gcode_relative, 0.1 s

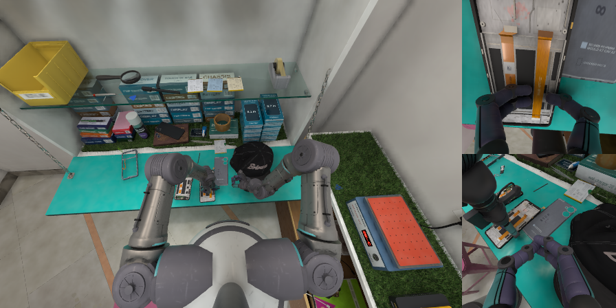R 327 -33 849, 51 57 -65, 74 -67 -1, 0, tips 0 -4 95, 8 -1 96, -8 -1 96. L 319 76 752, 0 -1 -100, 3 -100 1, 14, tips 0 13 84, 8 -13 85, -8 -13 85. Camera 48 -4 1528, 52 -3 -86, -6 -100 0

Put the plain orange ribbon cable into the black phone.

T2 G91 G1 X0.0 Y0.0 Z0.0 A0.0 B0.0 C0.0 S6.5
T2 M100 (thumb) 0.0 -2.0 0.1
T2 M100 (index) 0.0 1.0 0.0
T2 M100 (middle) 0.0 1.0 0.0
